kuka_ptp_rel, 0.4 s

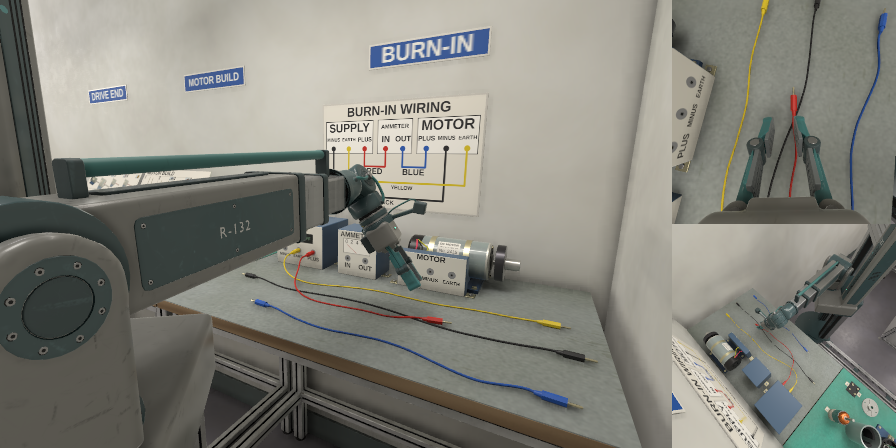R joints -53 92 61 61 -34 -86 81, 515 405 83, 50 -26 -83, -45 -89 0, 25. Torso joints 545. Base. Camera 238 -257 337, 17 97 -19, 99 -17 0

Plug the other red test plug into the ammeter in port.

PTP_REL {A1 1.68, A2 -0.14, A3 -1.9, A4 -1.9, A5 0.21, A6 0.66, A7 -0.32}
